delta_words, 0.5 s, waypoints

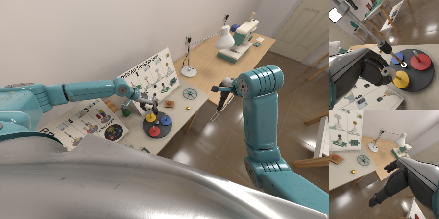R 247 388 307, 0 100 0, 30 0 95, 96, tips 15 -12 123, 21 106 124, 4 106 125. L -90 554 354, 0 100 0, -98 0 -20, 28, tips 15 -24 124, 24 -67 126, 6 -68 125. Base. Head 17 58. Camera 1531, 0 84 54, 100 0 0

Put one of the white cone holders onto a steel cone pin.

L left 1 down 24 tipaway 0 close 14t501489498i499507498m500504499 B500500500
